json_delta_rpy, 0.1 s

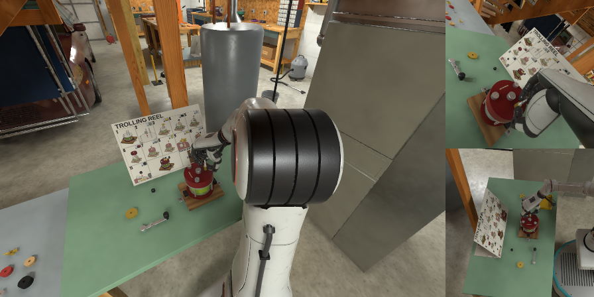R 537 -157 140, 4 2 -100, 92 40 4, 7, tips 25 46 155, 25 88 157, 9 62 106, -14 57 94, -30 55 85. Base. Camera 12 108 722, 64 -43 -63, -56 -83 0

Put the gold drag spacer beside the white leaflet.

{"arm": {"position": {"x": -0.1, "y": -0.1, "z": -1.3}}}
